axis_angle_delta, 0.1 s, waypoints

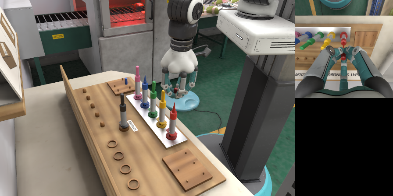R 417 308 213, 0 0 -100, 51 86 0, 7, tips 0 -12 147, 10 -3 146, 7 9 146, -7 10 146, -12 -4 146. Base. Camera 554 879 588, -7 -82 -56, -100 8 1

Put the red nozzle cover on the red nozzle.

position: 0.0 0.0 -2.1; rotation: -0.09 0.20 -0.98 0.8; gripper: 0.0; thumb: 0.0 1.3 -0.7; index: -1.7 0.4 -1.1; middle: -1.0 -1.6 -1.2; ring: 1.1 -1.5 -1.1; little: 1.7 0.5 -1.1
base: 0.0 -0.1 0.0
